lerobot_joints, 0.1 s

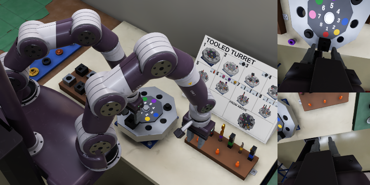R joints 33 17 26 113 0 25 -33, 332 -365 258, -1 0 -100, 1 -100 0, 31. L joints -43 40 29 95 0 17 43, 335 -66 142, 0 0 -100, 0 -100 0, 55. Torso joints 845. Base. Camera -291 -690 1362, 47 43 -77, 64 -77 -4
{"right_j1.pos": 32.8, "right_j2.pos": 16.8, "right_j3.pos": 25.7, "right_j4.pos": 112.8, "right_j5.pos": -0.1, "right_j6.pos": 25.1, "right_j7.pos": -33.0, "right_grip.pos": 33, "left_j1.pos": -42.9, "left_j2.pos": 39.7, "left_j3.pos": 29.0, "left_j4.pos": 94.6, "left_j5.pos": 0.0, "left_j6.pos": 16.6, "left_j7.pos": 43.0, "left_grip.pos": 58, "t1.pos": 844.9, "forward.pos": 0.0, "left.pos": 0.0, "turn_left.pos": 0.0}

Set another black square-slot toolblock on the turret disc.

{"right_j1.pos": 32.7, "right_j2.pos": 16.8, "right_j3.pos": 25.7, "right_j4.pos": 112.8, "right_j5.pos": -0.2, "right_j6.pos": 25.2, "right_j7.pos": -32.8, "right_grip.pos": 33, "left_j1.pos": -40.9, "left_j2.pos": 36.4, "left_j3.pos": 29.6, "left_j4.pos": 97.7, "left_j5.pos": 0.0, "left_j6.pos": 16.4, "left_j7.pos": 41.0, "left_grip.pos": 62, "t1.pos": 844.8, "forward.pos": -0.2, "left.pos": -0.1, "turn_left.pos": 0.0}
